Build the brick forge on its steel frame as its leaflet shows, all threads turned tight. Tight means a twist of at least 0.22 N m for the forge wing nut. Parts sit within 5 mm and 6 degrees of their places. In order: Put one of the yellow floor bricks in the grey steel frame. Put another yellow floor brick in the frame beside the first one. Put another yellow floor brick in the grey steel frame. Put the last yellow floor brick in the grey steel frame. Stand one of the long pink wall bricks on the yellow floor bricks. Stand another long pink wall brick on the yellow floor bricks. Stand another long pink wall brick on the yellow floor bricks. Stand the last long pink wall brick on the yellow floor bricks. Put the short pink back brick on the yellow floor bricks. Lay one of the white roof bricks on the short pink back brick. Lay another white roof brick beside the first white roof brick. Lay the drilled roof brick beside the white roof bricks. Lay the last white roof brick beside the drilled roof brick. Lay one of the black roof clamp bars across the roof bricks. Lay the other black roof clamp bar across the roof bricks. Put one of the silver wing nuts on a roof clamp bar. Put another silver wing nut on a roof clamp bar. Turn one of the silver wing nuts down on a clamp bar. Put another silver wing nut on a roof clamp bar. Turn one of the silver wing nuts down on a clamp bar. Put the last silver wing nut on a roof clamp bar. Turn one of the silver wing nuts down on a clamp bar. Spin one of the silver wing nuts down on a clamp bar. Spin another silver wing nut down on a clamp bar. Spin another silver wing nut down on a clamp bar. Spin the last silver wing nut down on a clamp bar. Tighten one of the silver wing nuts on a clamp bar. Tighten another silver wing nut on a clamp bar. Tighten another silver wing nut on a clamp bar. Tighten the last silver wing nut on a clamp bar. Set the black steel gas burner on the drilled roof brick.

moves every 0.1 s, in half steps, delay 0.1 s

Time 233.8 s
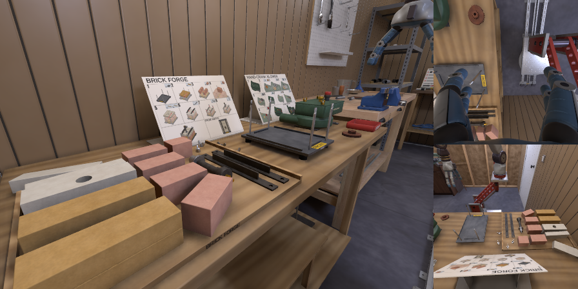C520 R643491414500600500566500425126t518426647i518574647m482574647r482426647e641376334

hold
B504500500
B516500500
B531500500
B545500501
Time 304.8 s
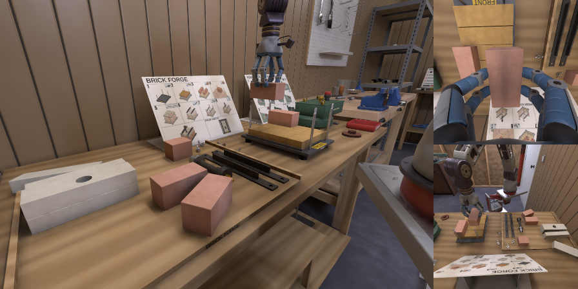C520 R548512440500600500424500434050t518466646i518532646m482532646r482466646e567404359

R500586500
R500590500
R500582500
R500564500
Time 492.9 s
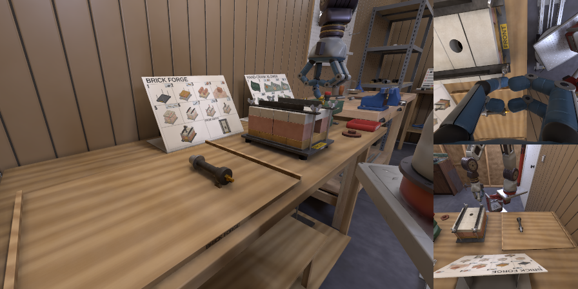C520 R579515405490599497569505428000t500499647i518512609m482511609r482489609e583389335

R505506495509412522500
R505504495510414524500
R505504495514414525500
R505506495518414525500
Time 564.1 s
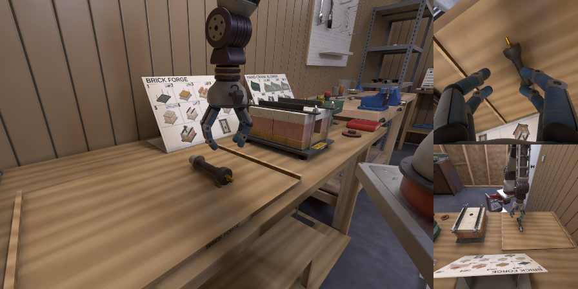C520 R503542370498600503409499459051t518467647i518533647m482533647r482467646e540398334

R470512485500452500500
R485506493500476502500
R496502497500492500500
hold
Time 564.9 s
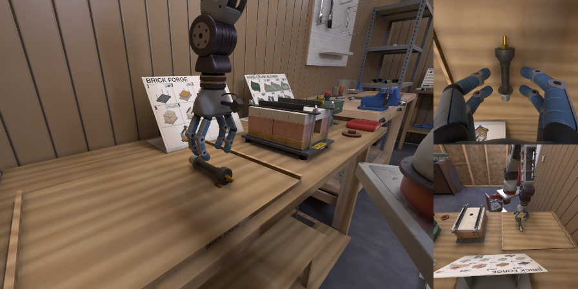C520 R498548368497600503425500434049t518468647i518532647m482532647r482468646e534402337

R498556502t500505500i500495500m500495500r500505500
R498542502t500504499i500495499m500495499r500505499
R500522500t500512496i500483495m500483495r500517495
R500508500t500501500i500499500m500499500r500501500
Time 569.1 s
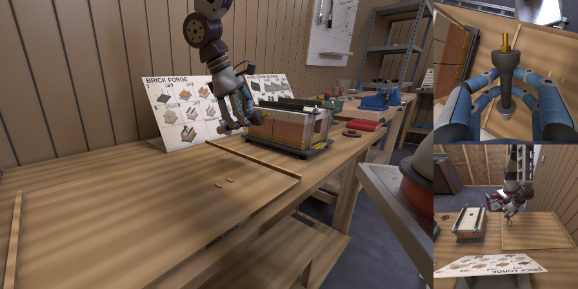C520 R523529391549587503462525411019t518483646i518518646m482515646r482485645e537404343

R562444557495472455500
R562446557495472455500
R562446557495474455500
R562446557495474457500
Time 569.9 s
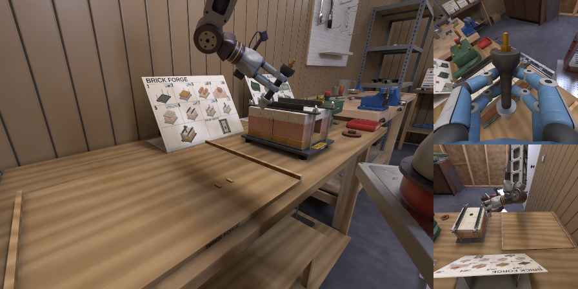C520 R552504416586544526517523404019t518483646i518518646m482515646r482485645e539406349

R566464557493472454500
R564490555493472456500
R562514553495472459500
R550528543496476465500
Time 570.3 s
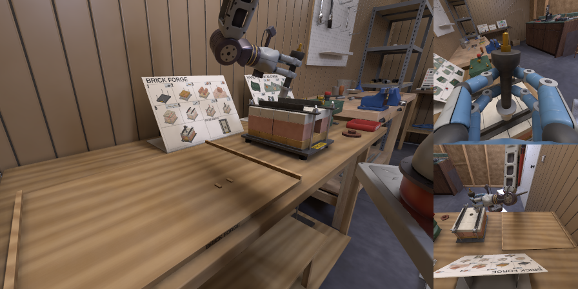C520 R566498429589517543542509410019t518483646i518518646m482515646r482485645e542411357

R536526528496484475500
R518518515498492488500
hold
hold
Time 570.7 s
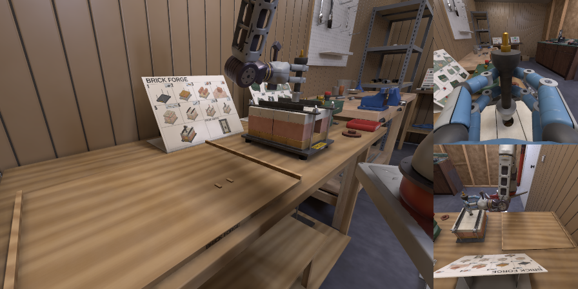C520 R573502435586505551551500414019t518483646i518518646m482515646r482485645e542415363

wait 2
Rr500534481
R502504498
R502508498
R502510498498500498500
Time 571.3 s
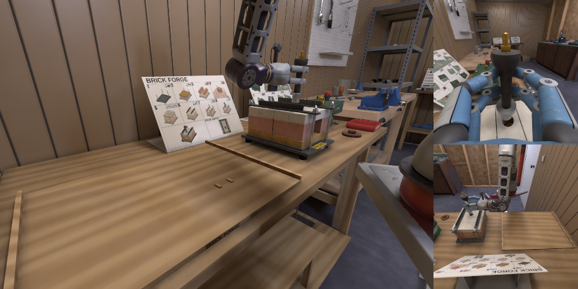C520 R573503434586505551551500414019t518483646i518518646m482515646r482485646e542416363

R500510498
R500510498
R500510498
R502510498
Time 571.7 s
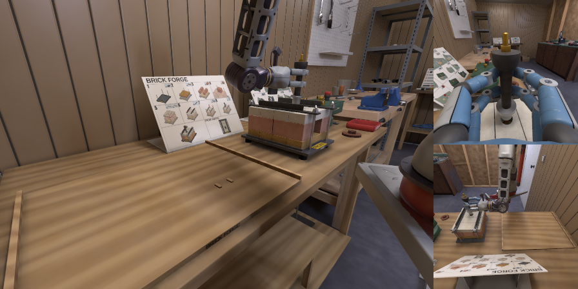C520 R573506434586504551551499414019t518483646i518518646m482515646r482485646e541417365

R500510500
R500510500
R500510500
R500510500
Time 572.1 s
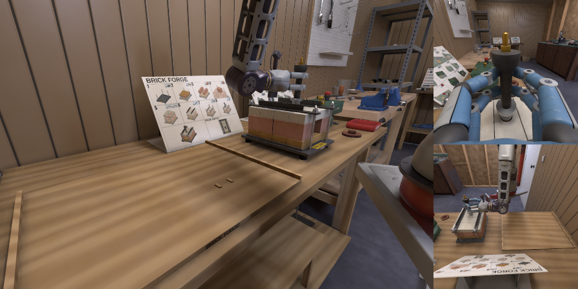C520 R573508434586504551551499414019t518483646i518518646m482515646r482485646e540419366

R500510500
R500510500
R500510500
R500510500
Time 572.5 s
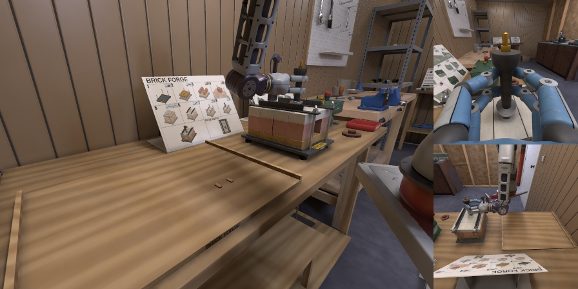C520 R573511434586504551551499414019t518483646i518518646m482515646r482485646e540421367

R500510500r500533482
R500510500
R500510500
R500510500
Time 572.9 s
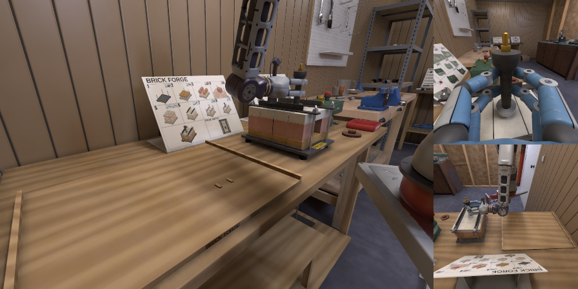C520 R573513434586504551551499414019t518483646i518518646m482515646r482485646e539423369

R500510500
R500508500
R500508500
hold
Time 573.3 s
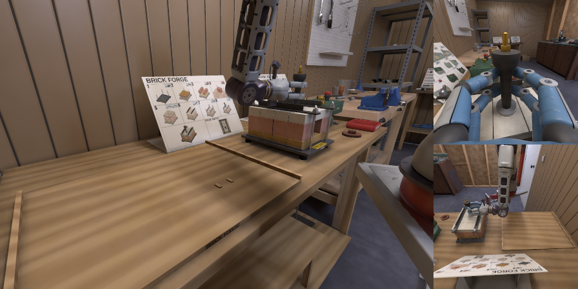C520 R573515434586504551551499414019t518483646i518518646m482515646r482485646e538424370

R500498500
hold
hold
R500500500
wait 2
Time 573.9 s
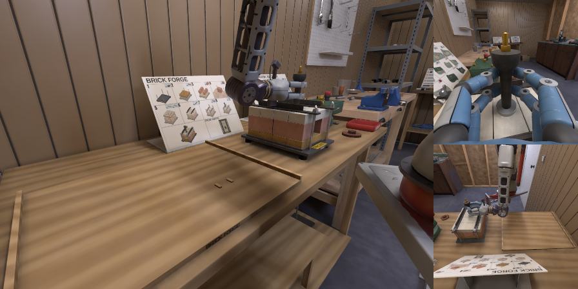C520 R573515434586505551551499414019t518483646i518518646m482515646r482485646e539424370

R498500498t500523489i500467482m500466481r500529486
Rt500510496i500485494m500485494r500513495
R496500497t500499500i500500501m500500501r500501500
Ri500501500m500501500r500500499
R496498497r500500499
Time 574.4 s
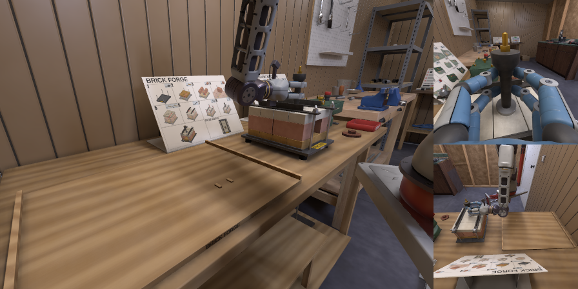C520 R573515434586504551551499414023t518481646i518520647m482517647r482483646e538424369

R491496494t500500499i500500499m500500499r500500499
R472492483t500499500i500501500m500501500r500499500
R454488472t500494500i500506500m500507500r500493500
R435478461t500490500i500510500m500511500r500489500
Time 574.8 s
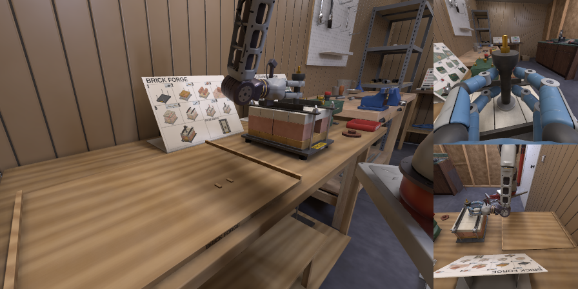C520 R567513430586504551552499414027t518479646i518522646m482519647r482481646e535423366

R424468455498500500500t500488500i500512500m500513500r500487501
R421456453t500489500i500512500m500513500r500487501
R428450458t500489500i500511500m500512500r500488500
R445456467t500489500i500512500m500512500r500488500
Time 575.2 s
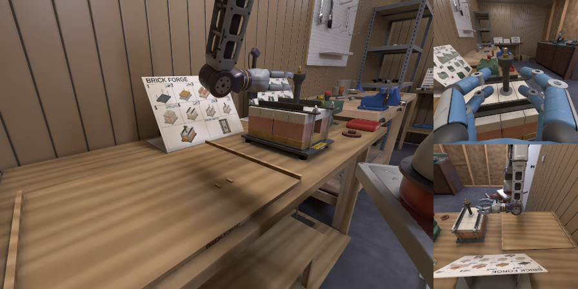C520 R551504421585505552552499414056t518464646i518536646m482535647r482466647e528417354

R461468477i500507500
R480484489
hold
hold
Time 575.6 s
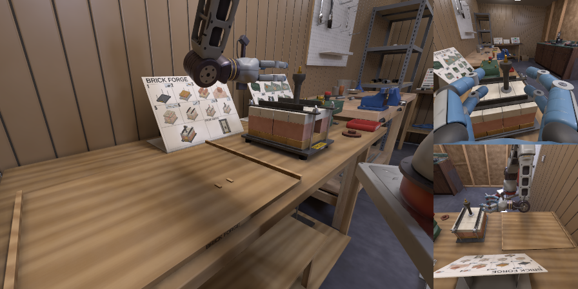C520 R545500417586505551552499414070t518457646i518543646m482542647r482458647e527415350

hold
hold
hold
R502502500
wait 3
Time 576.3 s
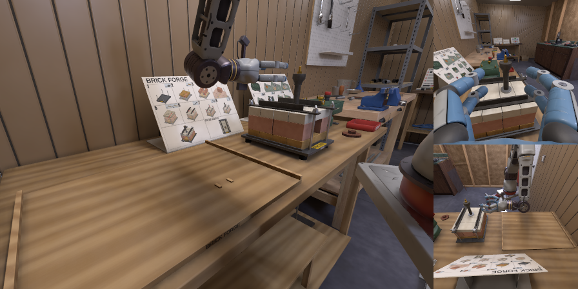C520 R546500418586505551552499414070t518457646i518543646m482543647r482458647e527415351

hold
hold
hold
hold
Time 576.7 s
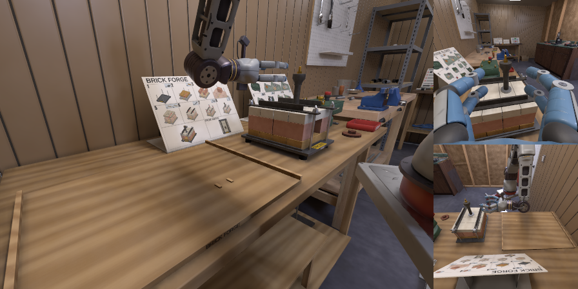C520 R546500418586505551552499414070t518457646i518543646m482543647r482458647e527415351

hold
hold
hold
hold
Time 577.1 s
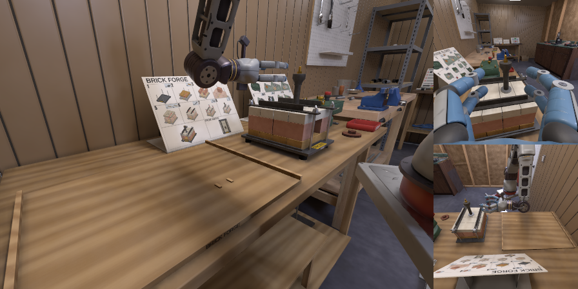C520 R546500418586505551552499414070t518457646i518543646m482543647r482458647e527415351

done
